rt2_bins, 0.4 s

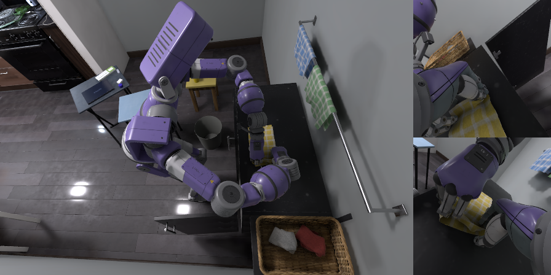R 537 -119 821, 0 11 -99, 1 99 11, 34, tips 15 22 125, 21 71 125, 4 71 125, -12 72 122. L 436 -114 820, 0 0 -100, 1 100 0, 0, tips 12 -43 125, 22 -46 124, 4 -51 126, -13 -47 122. Base. Camera 349 -537 1750, -14 52 -84, 99 3 -15

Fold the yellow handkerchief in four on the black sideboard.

0 128 124 129 126 127 128 164 128 128 128 128 128 128 128 128 128 128 128 128 128 128 128 128 128 128 255 128 128 128 128 128 128 128 128 128 128 128 128 128 128 128
